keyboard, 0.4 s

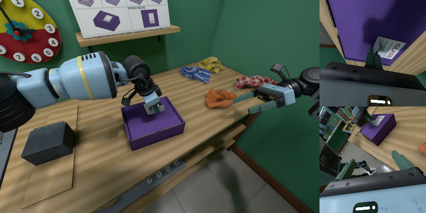R 311 306 338, -90 43 -6, 13 40 91, 105. L -13 372 380, 28 95 14, -37 -3 93, 0. Base. Head 0 43. Camera 1250, 0 68 73, 100 0 0

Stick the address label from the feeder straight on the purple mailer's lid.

L> x1
